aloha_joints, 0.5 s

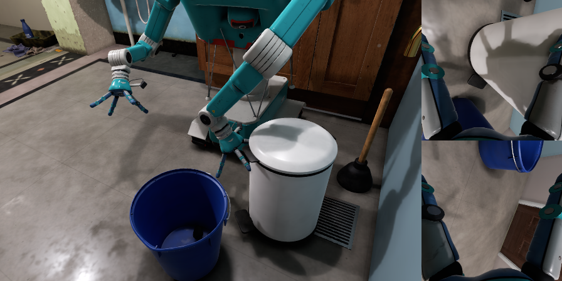R joints 19 37 -1 119 42 -59 37, 528 -289 352, 61 36 -70, 79 -36 50, 126, tips 0 -105 99, 104 0 101, 0 102 102, -104 0 101. L joints 101 15 -125 79 82 -75 52, 430 172 212, 0 58 -81, -72 57 41, 126, tips 0 105 99, 104 0 100, 0 -104 100, -105 0 100. Torso joints 8. Camera 1060 454 871, -65 -43 -62, -51 86 -7
[1.769, 0.260, -2.173, 1.374, 1.426, -1.304, 0.905, 1.00, 0.000, 0.105, 0.099, 0.104, 0.000, 0.100, 0.000, -0.104, 0.100, -0.105, 0.000, 0.100, 0.340, 0.644, -0.018, 2.071, 0.729, -1.030, 0.641, 1.00, 0.000, -0.105, 0.099, 0.104, 0.000, 0.101, 0.000, 0.102, 0.102, -0.104, 0.000, 0.101, 0.008]

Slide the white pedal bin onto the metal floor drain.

[1.720, 0.421, -2.215, 1.585, 1.275, -1.304, 1.040, 1.00, 0.000, 0.105, 0.099, 0.105, 0.000, 0.099, 0.000, -0.105, 0.099, -0.106, 0.000, 0.098, 0.339, 0.643, -0.020, 2.068, 0.728, -1.028, 0.640, 1.00, 0.000, -0.105, 0.100, 0.105, 0.000, 0.099, 0.000, 0.105, 0.098, -0.105, 0.000, 0.099, 0.009]
